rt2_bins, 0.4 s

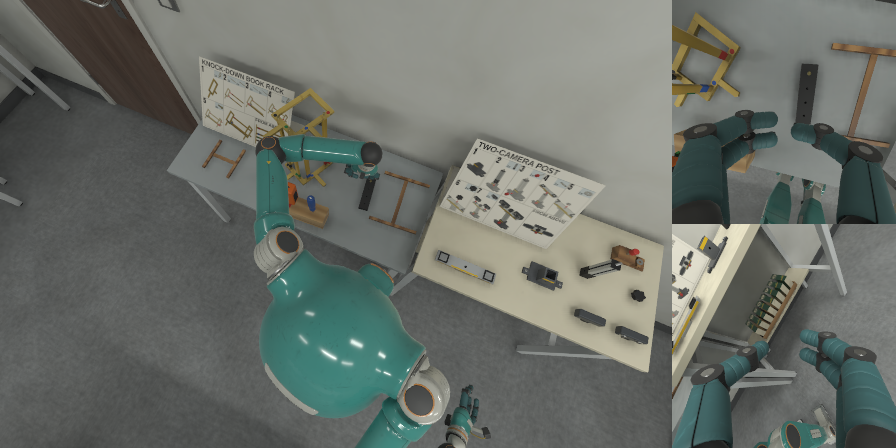R 120 -469 74, 81 -6 -58, -46 -69 -56, 34, tips 0 -26 145, 12 25 146, -12 25 146. L 470 279 191, 13 17 -98, 42 -90 -10, 12, tips 0 16 130, 12 -14 131, -12 -14 130. Base. Camera -40 -12 1295, 26 20 -94, 64 -77 1

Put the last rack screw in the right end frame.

0 128 128 128 128 128 128 187 128 128 128 128 128 128 128 128 128 164 120 64 112 144 123 231 128 128 128 128 128 128 128 128 128 128 128 128
